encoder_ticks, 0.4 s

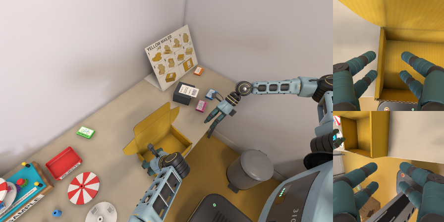R joints 102 82 -118 112 -55 49 -76, 438 -236 915, 16 65 -74, 0 -75 -66, 34, tips 18 -25 131, 19 25 131, -19 25 131, -19 -25 131. L joints 100 31 -118 111 -127 64 2, 529 91 887, 56 0 -83, -2 -100 -2, 39, tips 18 28 131, 19 -28 131, -19 -27 132, -19 27 131. Torso joints 674. Base. Camera 331 249 1595, 38 -46 -80, -75 -66 3
3211,2982,703,3326,1419,2609,1184,34,18,-25,131,19,25,131,-19,25,131,-19,-25,131,3189,2402,708,3310,601,2771,2076,39,18,28,131,19,-28,131,-19,-27,132,-19,27,131,674,0,0,2048

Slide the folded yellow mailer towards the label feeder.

3211,2982,703,3327,1418,2608,1186,34,18,-25,131,19,26,130,-19,26,131,-19,-26,131,3146,2241,774,3093,785,2776,1958,39,18,27,131,19,-27,131,-19,-28,131,-19,28,132,674,0,0,2048
